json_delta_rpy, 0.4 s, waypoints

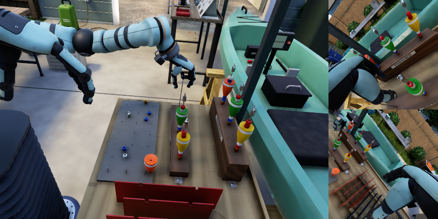R 408 -230 446, 0 0 -100, 100 0 0, 81, tips 13 -10 103, 18 89 104, 3 90 105. L 690 116 230, 1 -2 -100, -100 -3 -1, 19, tips 13 -17 105, 12 -62 105, 6 -36 59. Base. Camera 515 -477 616, 15 76 -63, 99 -14 7

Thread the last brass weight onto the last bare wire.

{"right": {"position": {"x": -0.1, "y": 1.7, "z": 0.3}, "rotation": {"roll": -0.1, "pitch": 0.0, "yaw": 0.0}}, "left": {"position": {"x": -71.7, "y": 119.8, "z": -81.5}, "rotation": {"roll": -15.0, "pitch": -1.5, "yaw": 9.4}, "grip": 0.29, "thumb": {"thumb_x": 0.0, "thumb_y": 2.8, "thumb_z": 0.0}, "index": {"index_x": 0.1, "index_y": -2.5, "index_z": -0.1}, "middle": {"middle_x": -1.0, "middle_y": -0.1, "middle_z": 3.0}}, "base": {"forward": 0.0, "left": -0.2, "turn_left": 0.0}}
